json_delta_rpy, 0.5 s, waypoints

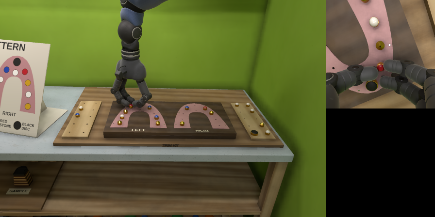R 745 -26 50, 1 0 -100, 9 100 0, 5, tips 0 -16 159, 15 14 161, -15 9 159. Base. Camera 10 -442 484, 82 33 -47, 39 -92 4

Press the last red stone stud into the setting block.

{"arm": {"position": {"x": 0.0, "y": 0.1, "z": -10.1}, "grip": 0.00, "thumb": {"thumb_x": 0.0, "thumb_y": 15.1, "thumb_z": -9.0}, "index": {"index_x": 0.0, "index_y": -15.0, "index_z": -8.1}, "middle": {"middle_x": 0.0, "middle_y": -10.5, "middle_z": -6.2}}}
